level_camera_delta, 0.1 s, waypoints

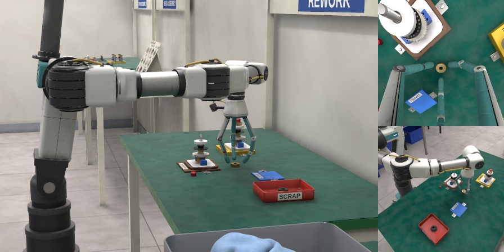R 154 506 2046, 0 100 0, 84 0 55, 47, tips 0 -29 199, 25 14 199, -27 16 199. Camera 533, 0 19 98, 100 0 0

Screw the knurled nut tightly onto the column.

R499514500500501500492t500504500i497499500m504498500
